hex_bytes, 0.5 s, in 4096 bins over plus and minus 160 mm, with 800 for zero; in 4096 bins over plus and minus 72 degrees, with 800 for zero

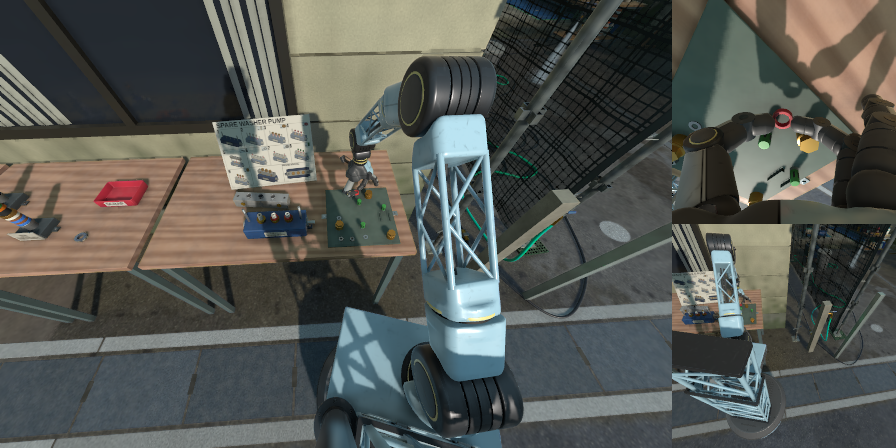R 95 768 723, -1 100 0, 73 1 69, 19, tips 0 -24 159, 30 106 171, 0 19 160, -30 107 170. Base. Camera 1626, 0 82 57, 100 0 0

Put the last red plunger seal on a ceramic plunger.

9973714C28037F66CBF978008008008007B682280080080080079782C800800800
